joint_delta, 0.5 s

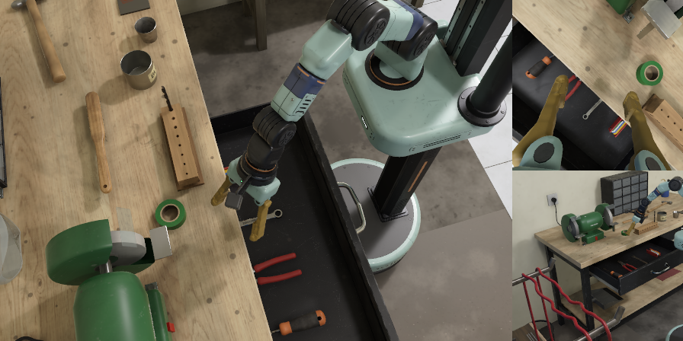R joints -26 39 94 5 20 -9, 447 198 246, 41 23 -88, 51 -86 1, 88. Torso joints 792. Camera 461 531 1117, -8 -43 -90, -96 27 -5

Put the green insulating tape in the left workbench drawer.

R654619338644507309504
